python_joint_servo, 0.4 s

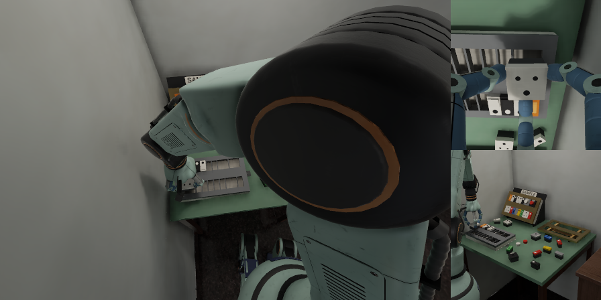R joints -56 25 110 -11 42 -12, 230 377 88, -3 -2 -100, 24 97 -3, 43, tips 0 -31 146, 27 17 146, -22 13 145. Torso joints 215. Base. Camera 41 219 666, 49 7 -87, 13 -99 0
arm.servo_j([-0.975, 0.428, 1.927, -0.198, 0.730, -0.210])
arm.gripper.move(0.043)
arm.move_thumb(0.000, -0.031, 0.146)
arm.move_index(0.027, 0.017, 0.146)
arm.move_middle(-0.022, 0.013, 0.145)
torso.move(0.215)
base.move(0.000, 0.000, 0.000)

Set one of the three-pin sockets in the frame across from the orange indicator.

arm.servo_j([-0.974, 0.436, 1.937, -0.184, 0.707, -0.203])
arm.gripper.move(0.028)
arm.move_thumb(0.000, -0.016, 0.141)
arm.move_index(0.009, 0.003, 0.138)
arm.move_middle(-0.006, 0.005, 0.138)
